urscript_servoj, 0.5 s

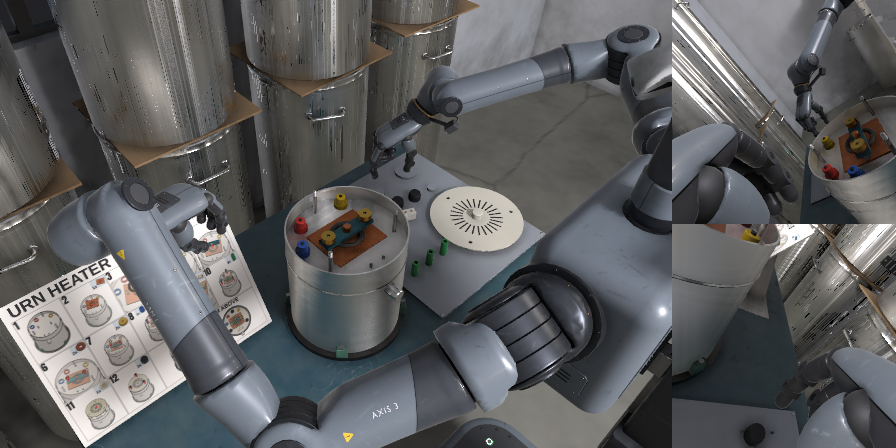R joints 80 70 -88 106 101 -35 -11, 600 -141 182, 0 0 -100, 53 84 0, 40, tips 17 8 124, 27 85 125, 6 43 75, -13 40 66. L joints 26 63 17 92 115 -99 -47, 523 367 373, 10 -33 -94, -26 90 -35, 20, tips 17 -29 123, 25 -65 125, 6 -65 124, -14 -66 121. Torso joints 622. Base. Camera -51 624 991, 52 -48 -70, -67 -74 0
servoj([1.4018, 1.2281, -1.5429, 1.8508, 1.7561, -0.6176, -0.1938]) # right
rq_move(149) # right
set_thumb([0.017, 0.008, 0.124]) # right
set_index([0.027, 0.085, 0.125]) # right
set_middle([0.006, 0.043, 0.075]) # right
set_ring([-0.013, 0.040, 0.066]) # right
servoj([0.4539, 1.0936, 0.2957, 1.6065, 2.0105, -1.7327, -0.8232]) # left
rq_move(203) # left
set_thumb([0.017, -0.029, 0.123]) # left
set_index([0.025, -0.065, 0.125]) # left
set_middle([0.006, -0.065, 0.124]) # left
set_ring([-0.014, -0.066, 0.121]) # left
set_torso([0.622])
set_base([0.000, 0.000, 0.0000])

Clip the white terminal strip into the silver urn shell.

servoj([1.1802, 1.1833, -1.4829, 1.6619, 1.9419, -0.6038, -0.6632]) # right
rq_move(148) # right
set_thumb([0.017, 0.007, 0.124]) # right
servoj([0.4537, 1.0938, 0.2962, 1.6055, 2.0110, -1.7336, -0.8239]) # left
rq_move(202) # left
set_thumb([0.017, -0.028, 0.124]) # left
set_ring([-0.015, -0.065, 0.121]) # left
set_base([0.000, 0.000, -0.0002])
